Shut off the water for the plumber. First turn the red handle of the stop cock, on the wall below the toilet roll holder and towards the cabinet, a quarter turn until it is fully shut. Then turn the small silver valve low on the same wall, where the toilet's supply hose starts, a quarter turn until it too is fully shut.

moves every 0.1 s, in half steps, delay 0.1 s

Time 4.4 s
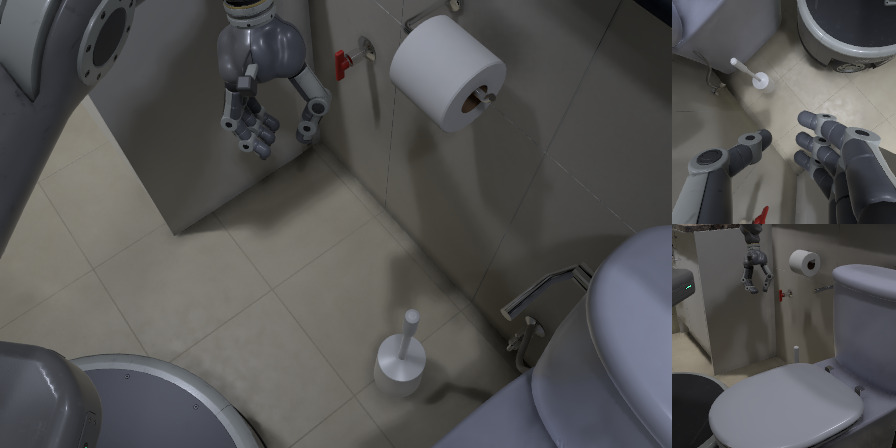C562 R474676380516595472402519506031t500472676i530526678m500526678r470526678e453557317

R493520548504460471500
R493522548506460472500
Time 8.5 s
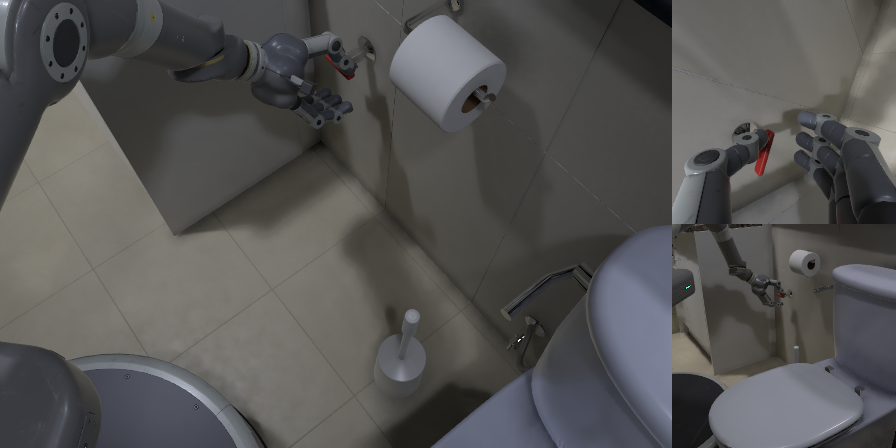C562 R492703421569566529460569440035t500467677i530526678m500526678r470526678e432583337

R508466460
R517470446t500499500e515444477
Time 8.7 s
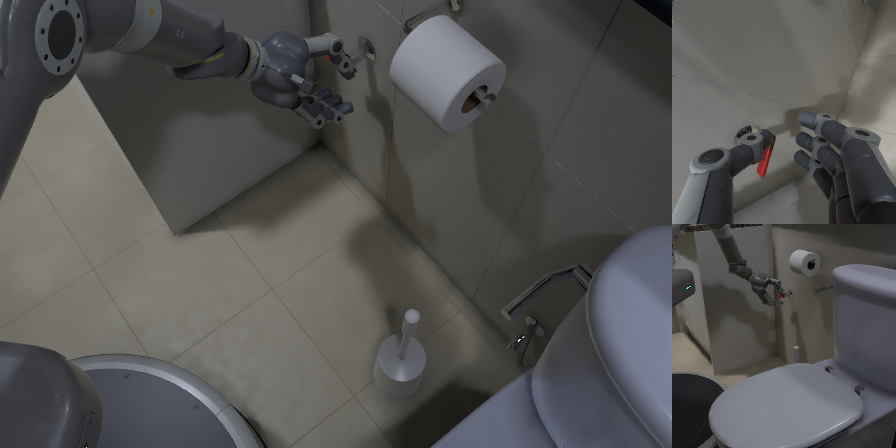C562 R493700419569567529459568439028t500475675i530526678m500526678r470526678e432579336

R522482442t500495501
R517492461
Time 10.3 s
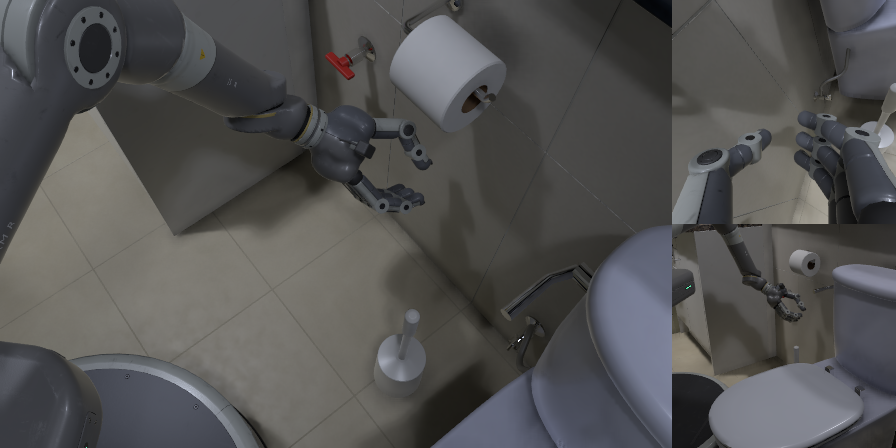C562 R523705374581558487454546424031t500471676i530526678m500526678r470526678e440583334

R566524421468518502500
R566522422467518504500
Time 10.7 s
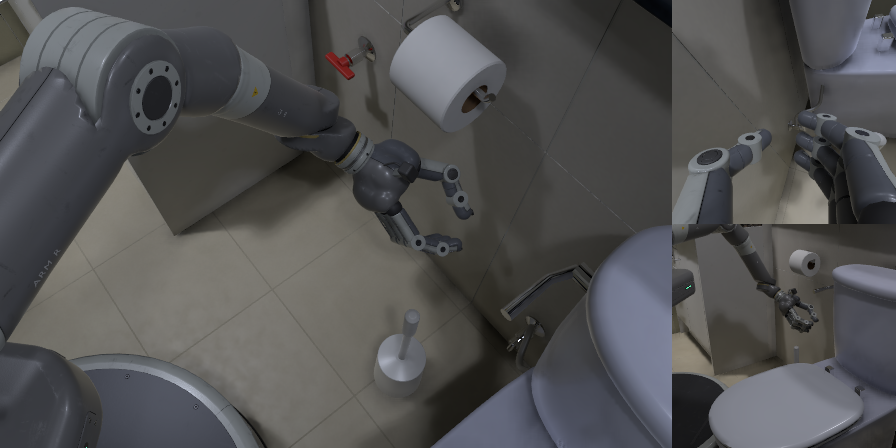C562 R537710356576553462443526422031t500471676i530526678m500526678r470526678e450596333

R544516448479512506500
R530510462484508504500
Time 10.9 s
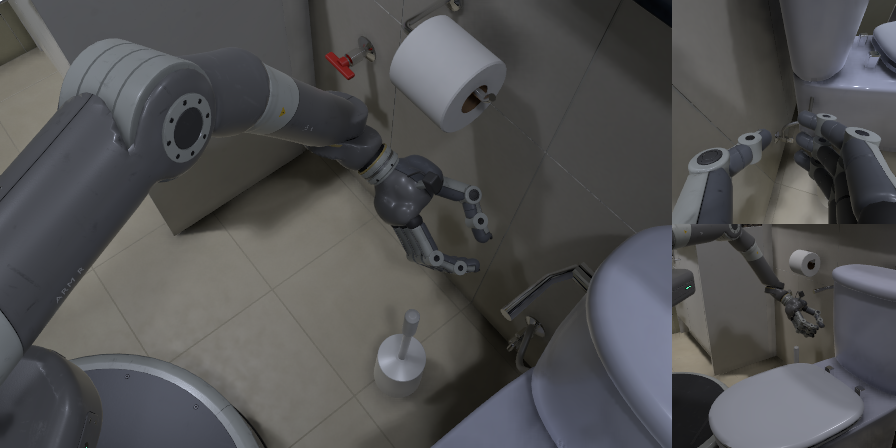C562 R543712348571551452437516424031t500471676i530526678m500526678r470526678e454602330

R522506474491506504500
R510504487
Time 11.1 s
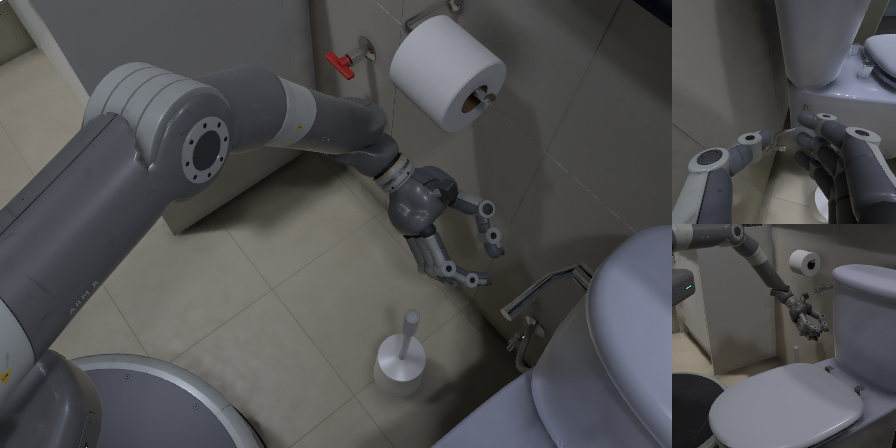C562 R547714343569549446434510425031t500471676i530526678m500526678r470526678e457607329

hold
hold
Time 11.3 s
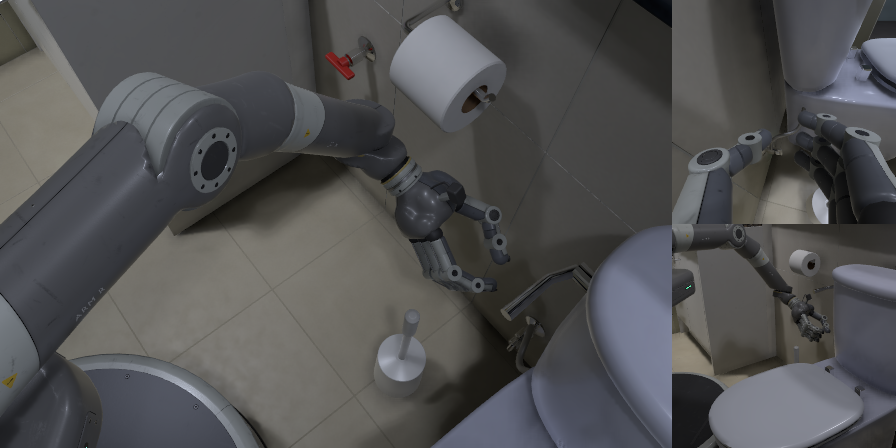C562 R548714342567549444433508426031t500471676i530526678m500526678r470526678e458609328

hold
R500502500
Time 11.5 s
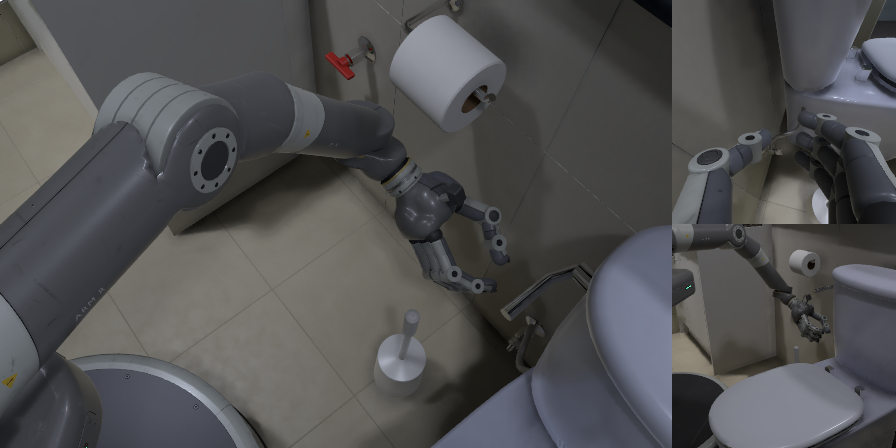C562 R548714342567549444433508426031t500471676i530526678m500526678r470526678e458609328

R500508500
R500520500e506522498
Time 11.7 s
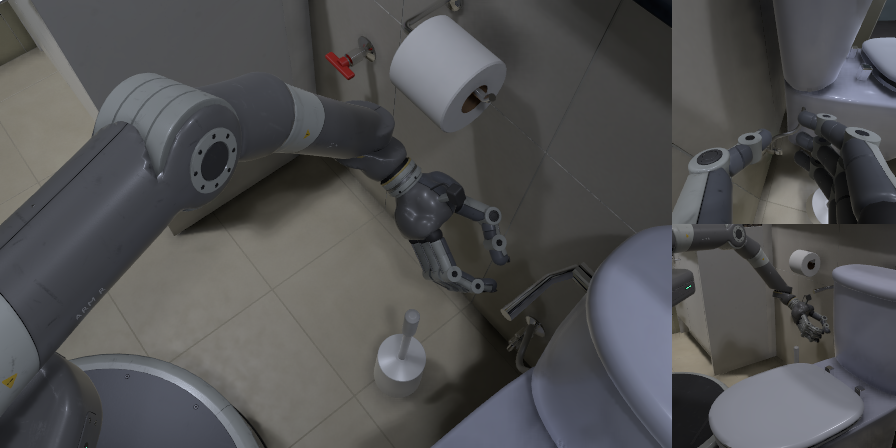C562 R548715342568549445433508426031t500471676i530526678m500526678r470526678e458609328

R500532500e506534498
R500540500498500501500e502544499
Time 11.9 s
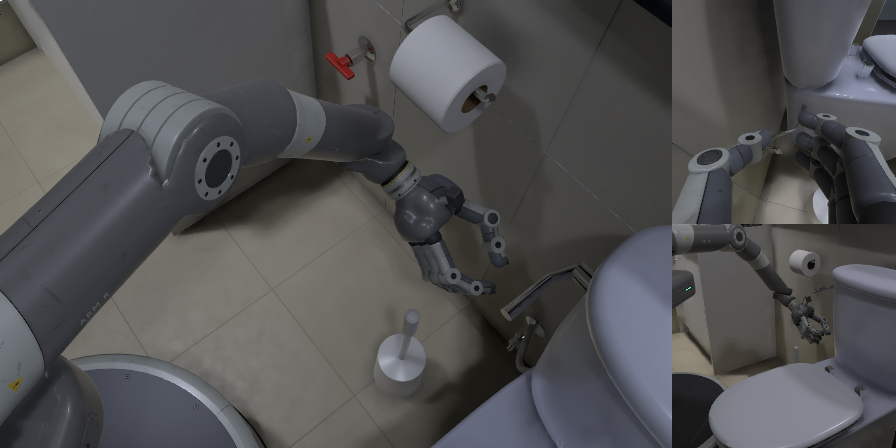C562 R548718342567549444433508426031t500471676i530526678m500526678r470526678e458611328

R500540500e498544501
R500542500e500544500
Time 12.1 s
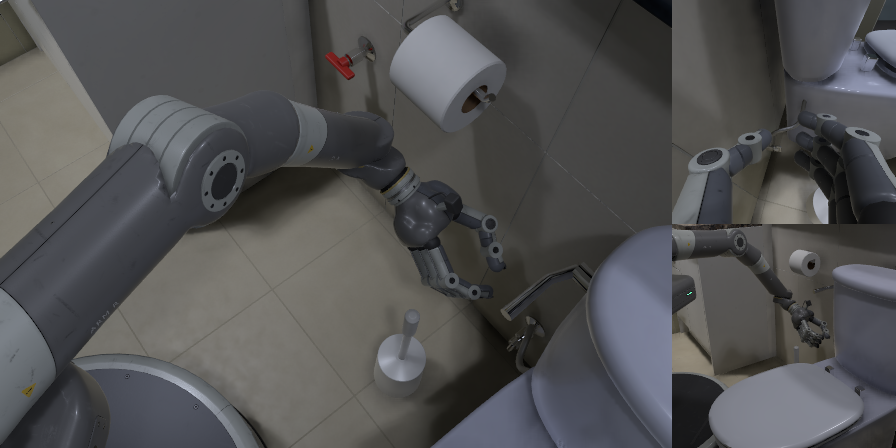C562 R548722342567549444433507426031t500471676i530526678m500526678r470526678e458616328

R500534500e501538502
R500536500e500536500
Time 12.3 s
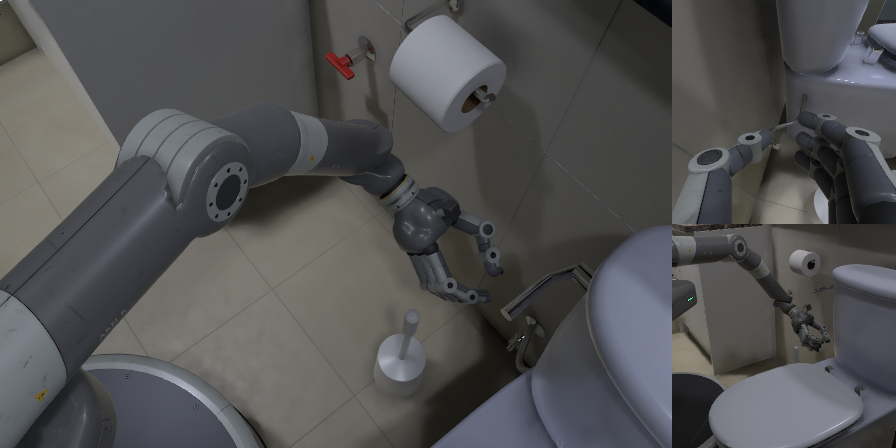C562 R548727342567548444433507426031t500471676i530526678m500526678r470526678e458621328

R500540500e500540500
R500540500e500540500
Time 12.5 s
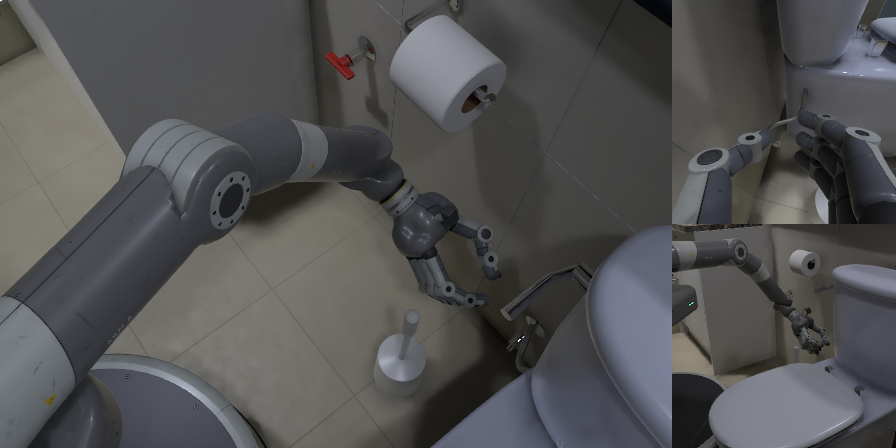C562 R548731342567548444433507426031t500471676i530526678m500526678r470526678e458625328

R500538500e500538500
R500540500e500540500
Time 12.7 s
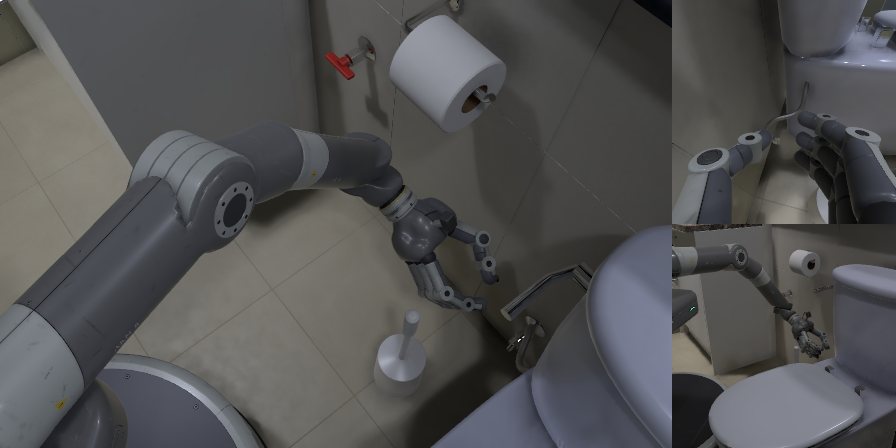C562 R548736342567548444433507426031t500471676i530526678m500526678r470526678e458630328

R500538500e502538499
R500540500e500540500
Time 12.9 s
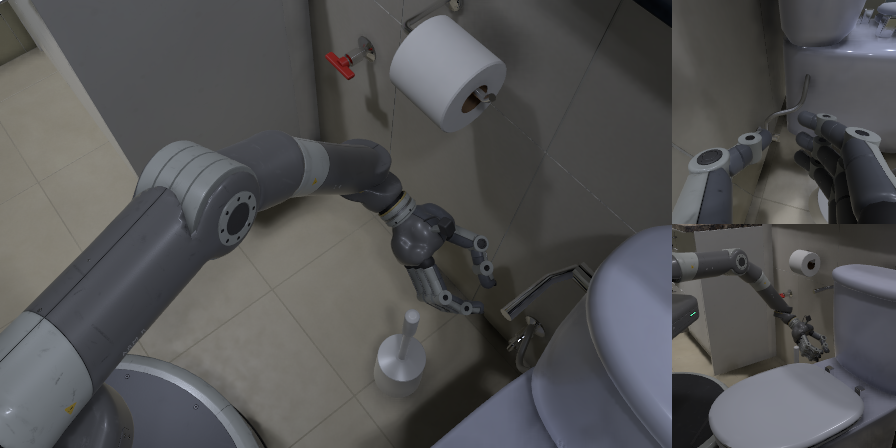C562 R548740342567548444433507426031t500471676i530526678m500526678r470526678e458634328

R500544500e498544501
R500544500e498544501
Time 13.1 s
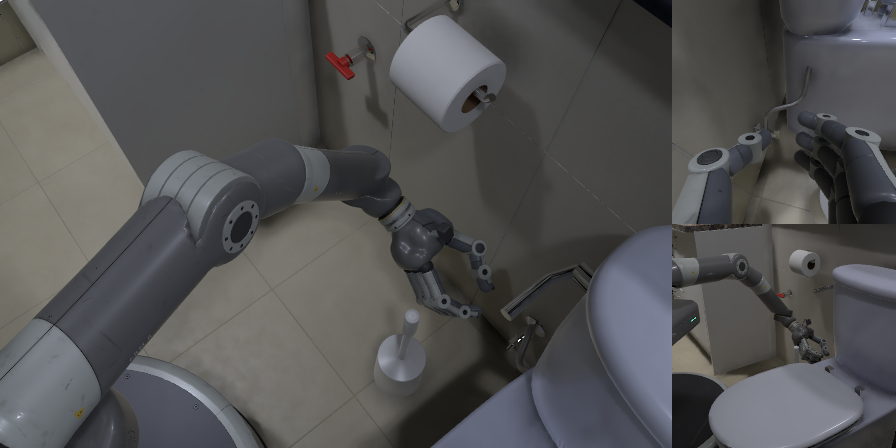C562 R548745342567548444433507426031t500471676i530526678m500526678r470526678e459639328

R500542500e500544500
R500534500e502534499
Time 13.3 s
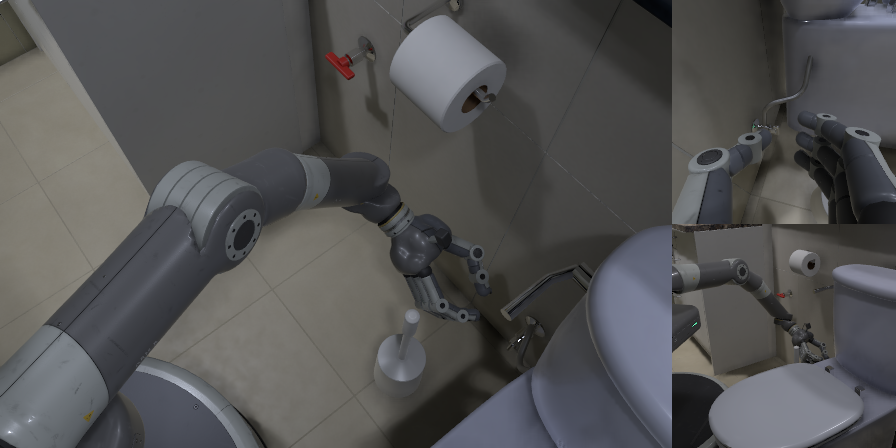C562 R548750342567548444433507426031t500471676i530526678m500526678r470526678e458644328

R500538500e500536500
R500542500e500542500
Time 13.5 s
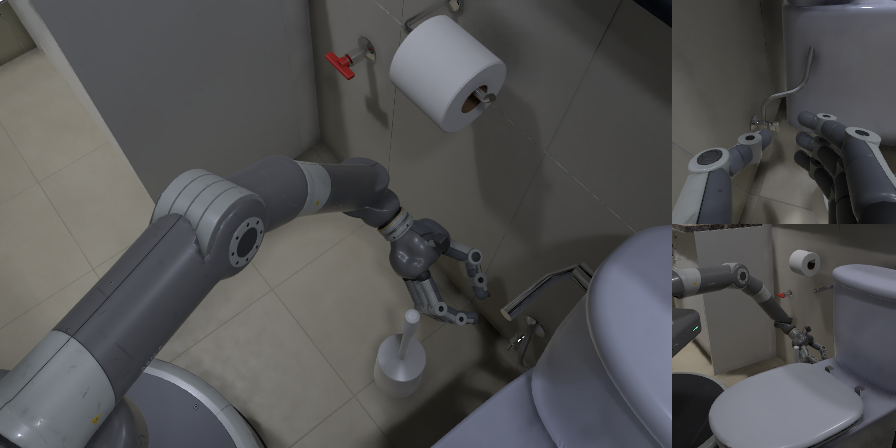C562 R548754342567548444433507426031t500471676i530526678m500526678r470526678e458648328

R499544498e498542501
R502538499e500538500
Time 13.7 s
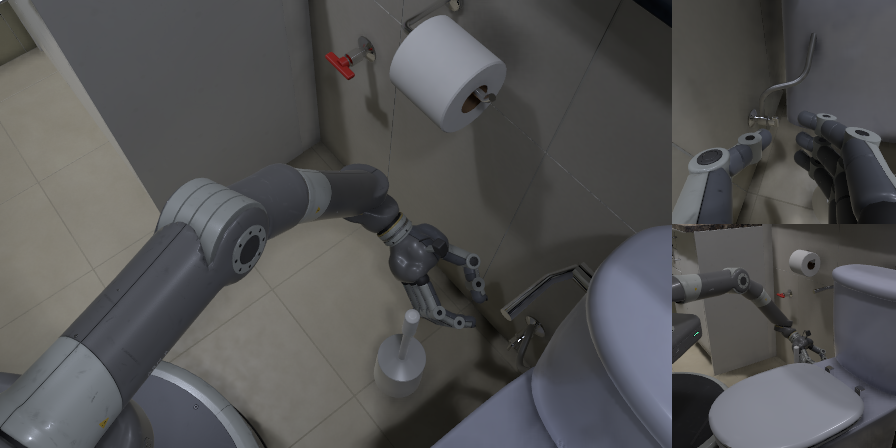C562 R548759342567548444433507426031t500471676i530526678m500526678r470526678e458653328

R500532500e501532502
R500522500e500522500
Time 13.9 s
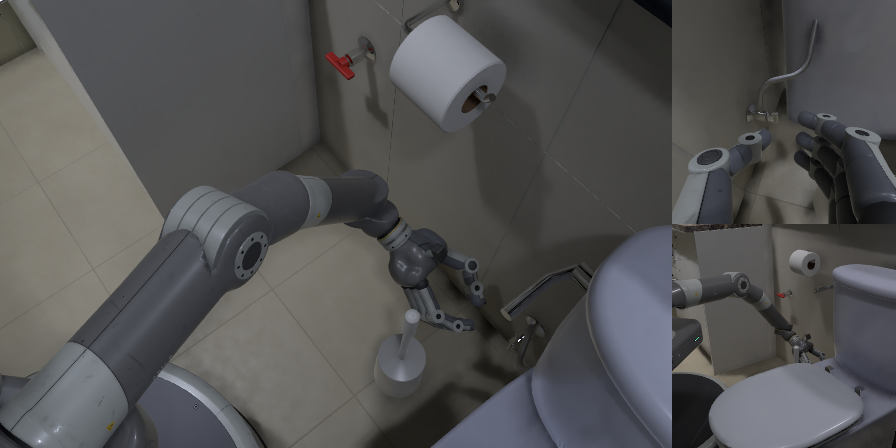C562 R548763342567548444433507426031t500471676i530526678m500526678r470526678e458657328

R500512500e500512500
R500504500
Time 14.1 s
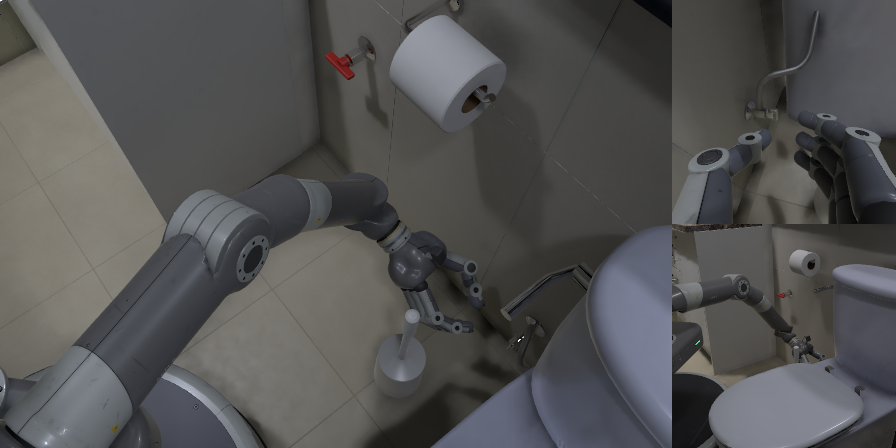C562 R548765342567548444433507426031t500471676i530526678m500526678r470526678e458659328

hold
hold
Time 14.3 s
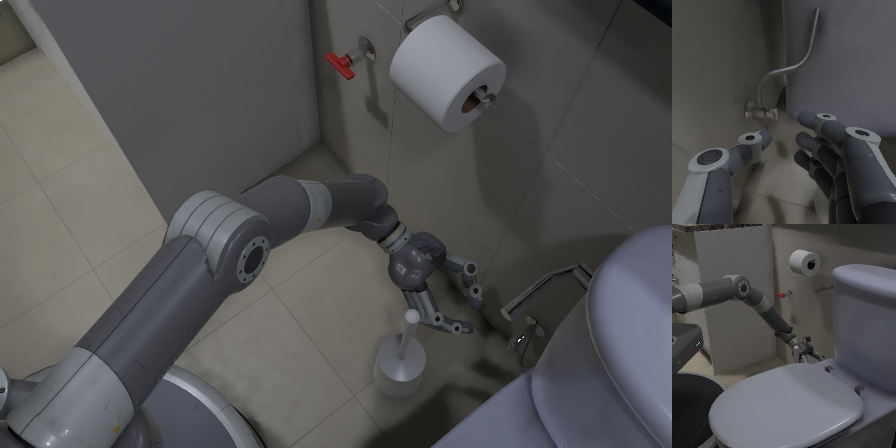C562 R548765342567548444433507426031t500471676i530526678m500526678r470526678e458660328

hold
hold
R521516483495500493500
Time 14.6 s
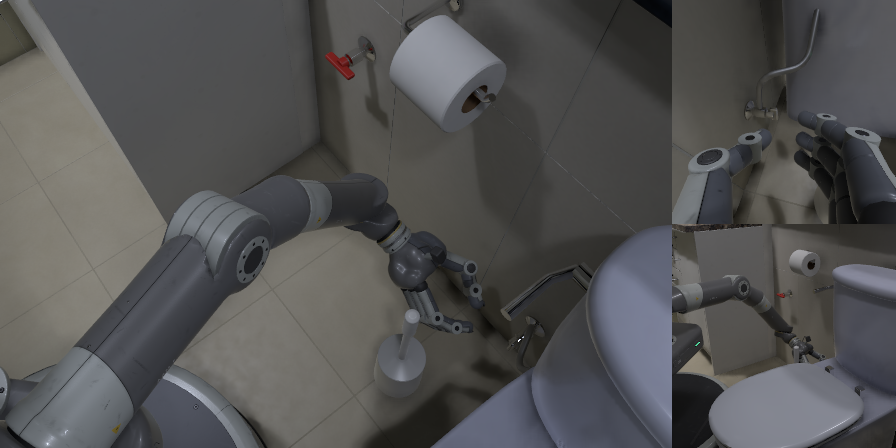C562 R548765342567548444433507426031t500471676i530526678m500526678r470526678e458660328

R544532464490500487500
R550540457490500485500
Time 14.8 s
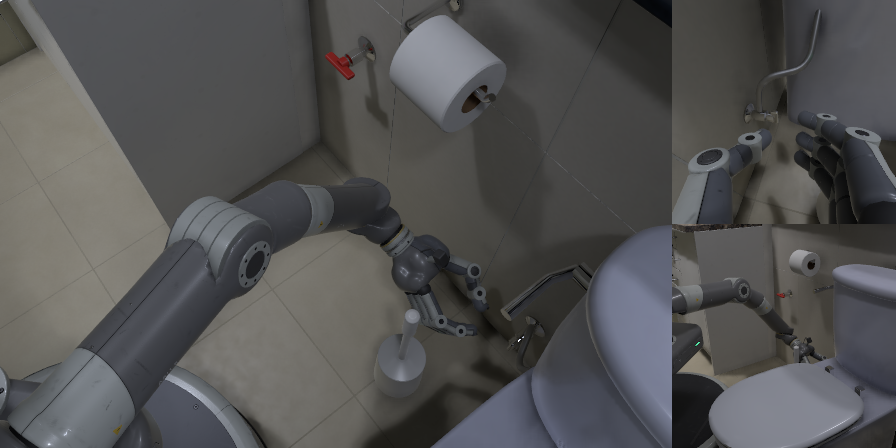C562 R551767339569545443433507426031t500471676i530526678m500526678r470526678e459663328

R549534461490500487500
R541528462494500491500
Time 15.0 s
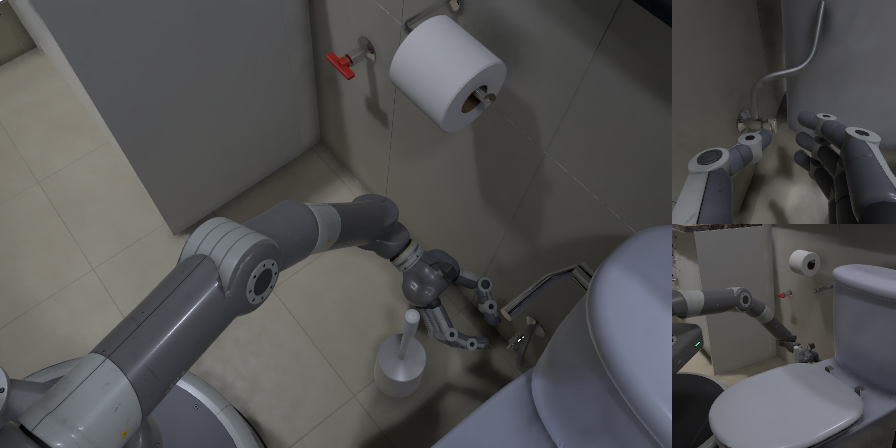C562 R557771335571539441433508426031t500471676i530526678m500526678r470526678e460672326

R530518462499498496500
R524504467
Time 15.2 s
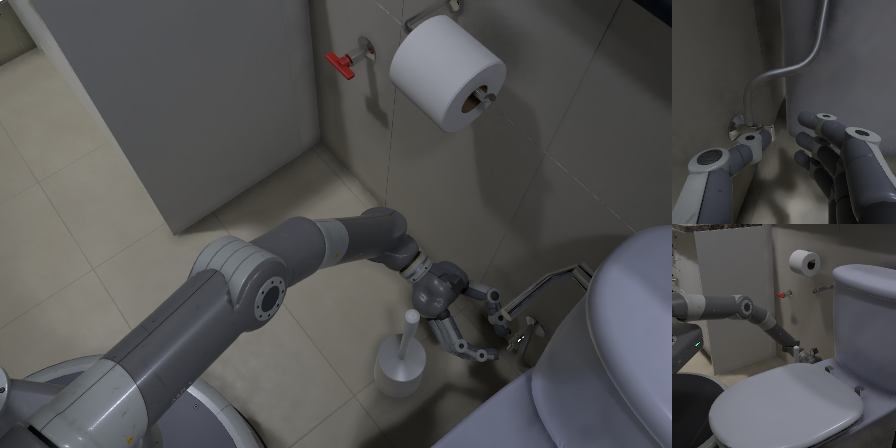C562 R561774330572536440434509426031t500471676i530526678m500526678r470526678e461679323

R521498470
R521496470504500505500
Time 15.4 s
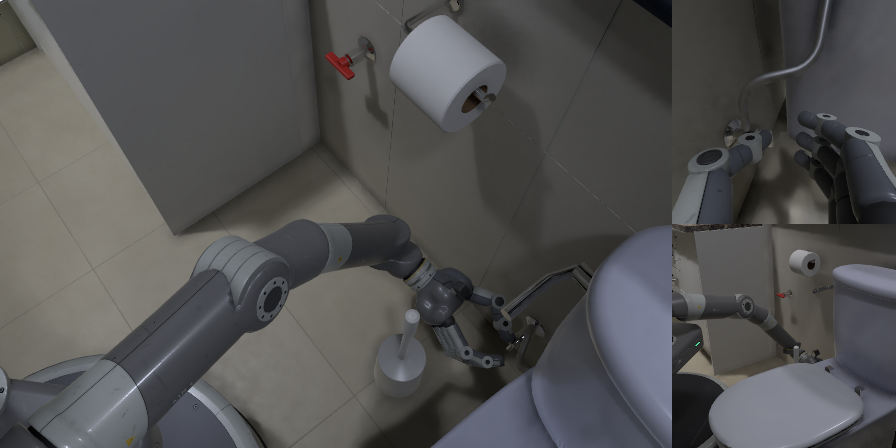C562 R563774328573536441435509425031t500472675i530526678m500526678r470526678e462678322

R522498468507502508500
R521506466509504512500
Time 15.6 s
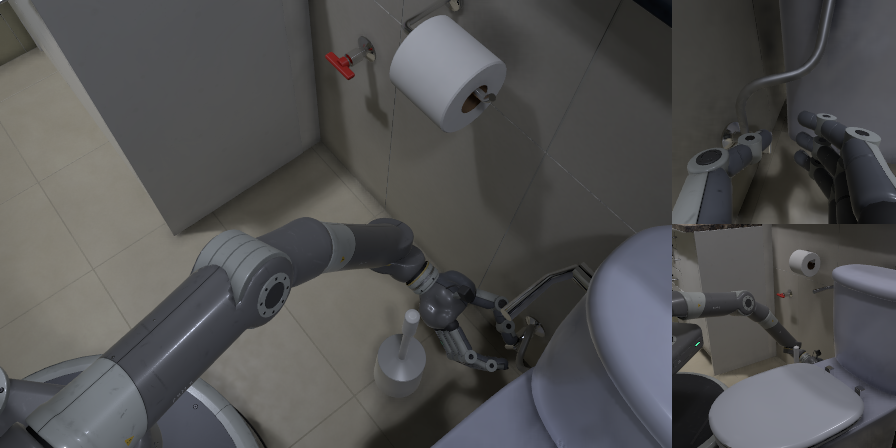C562 R564774327573539443436509424031t500472675i530526678m500526678r470526678e464675322

R520516464508506514500t500499501
R518526465508506514500t500498502
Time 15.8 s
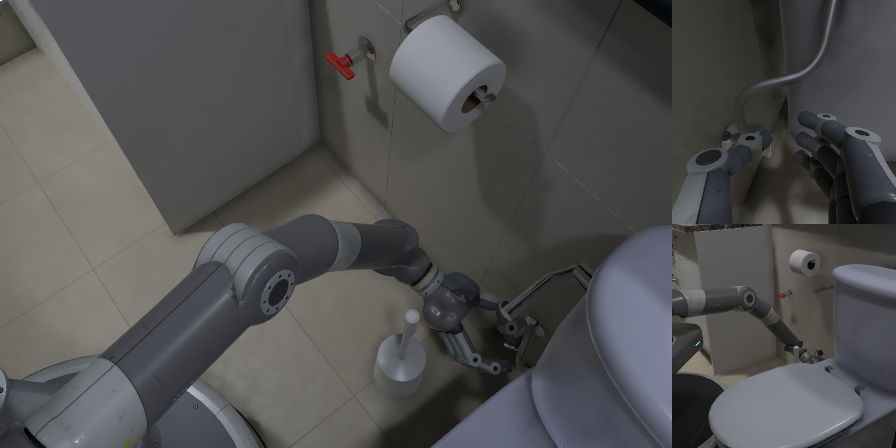C562 R565774326571544446436510424030t500473674i530526678m500526678r470526678e466670322

R515534468505506513500
R509538475503506512500
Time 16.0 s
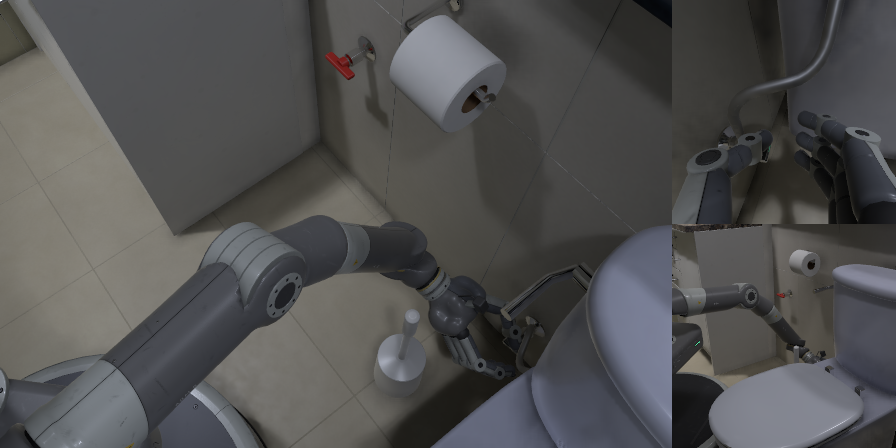C562 R567774324569549447435510425030t500472675i530526678m500526678r470526678e468666320

R500534489502504510500t500498502
R491530495
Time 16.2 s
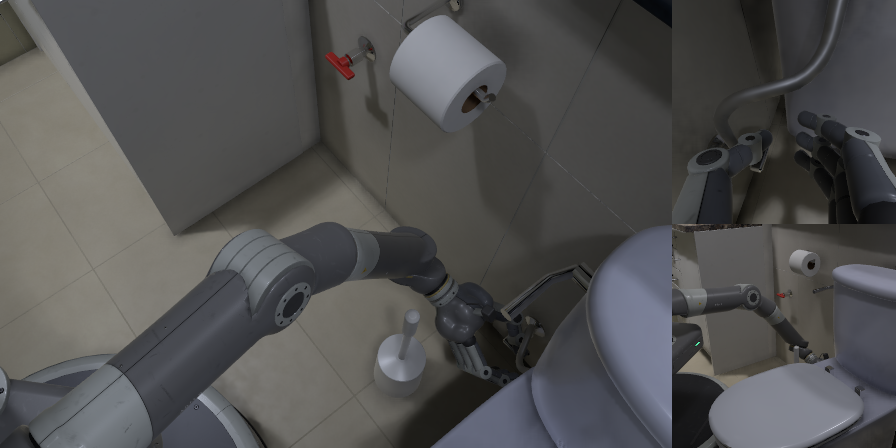C562 R569776322567551447434511426030t500472675i530526678m500526678r470526678e471667318

R490528495
R489512500
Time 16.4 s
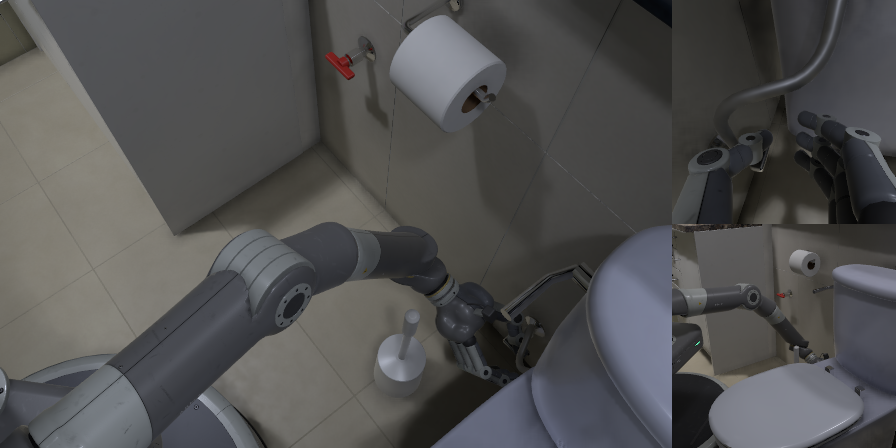C562 R569776322567552447433512426030t500473675i530526678m500526678r470526678e471666318

R486494503t500496502
R481476516
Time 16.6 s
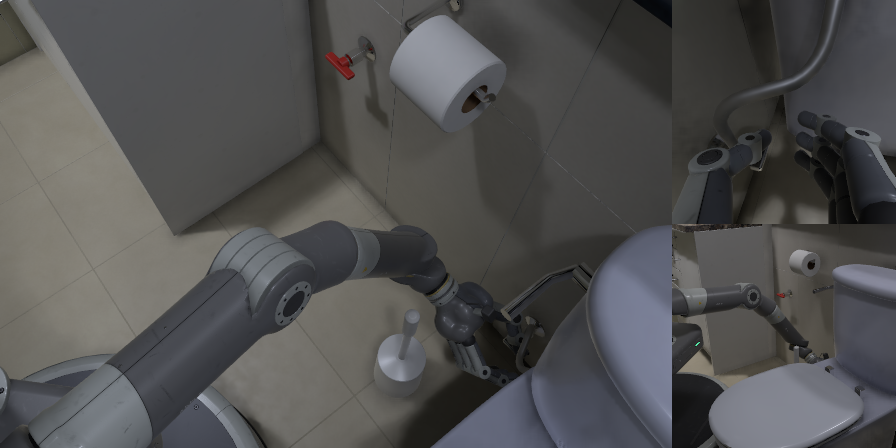C562 R568776322567552447433510426032t500471676i530526678m500526678r470526678e471666318

R473462530t500499501
R462460541
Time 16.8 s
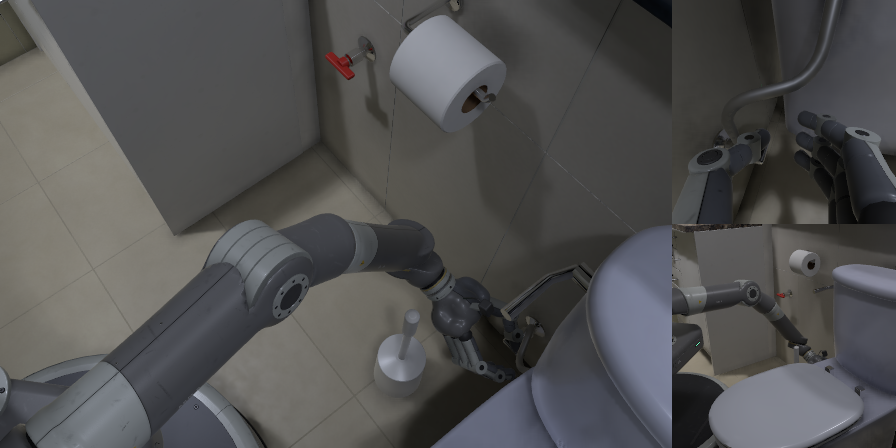C562 R565773324566553447433509426034t500469677i530526678m500526678r470526678e470663319

R455468544t500502499
R449474550
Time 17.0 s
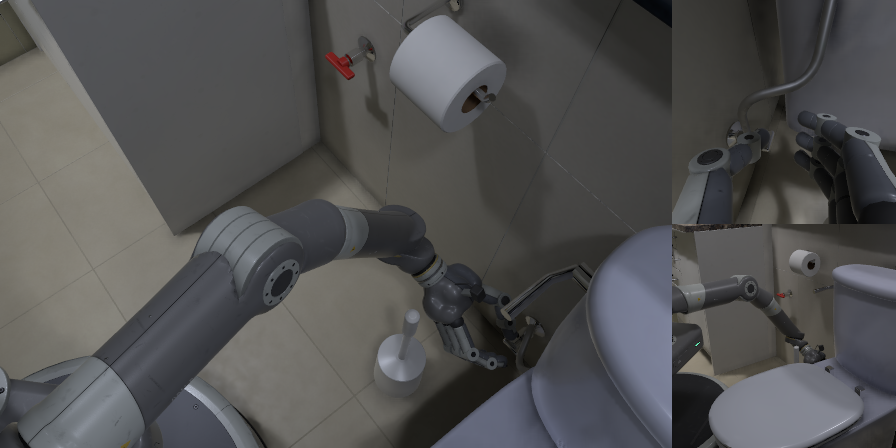C562 R561768329566553447433508426034t500469678i530526678m500526678r470526678e468658321

R447480551
R457484543t500501499
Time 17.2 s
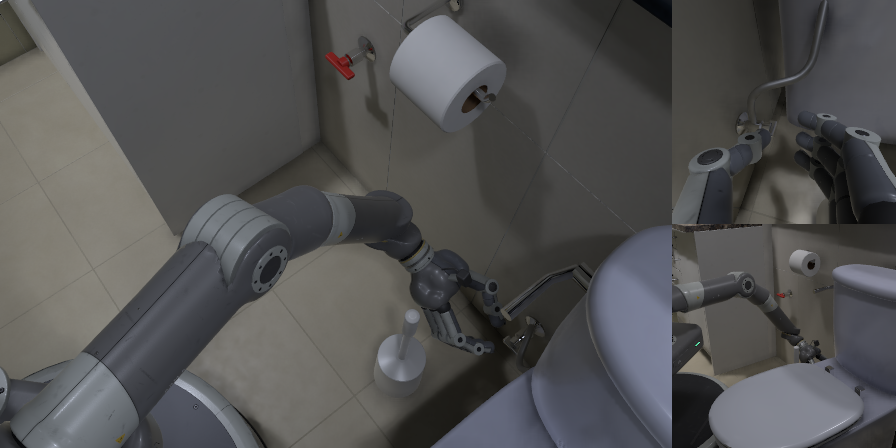C562 R555766335566553446433508426032t500471677i530526678m500526678r470526678e465656324

R470490529
R485494517
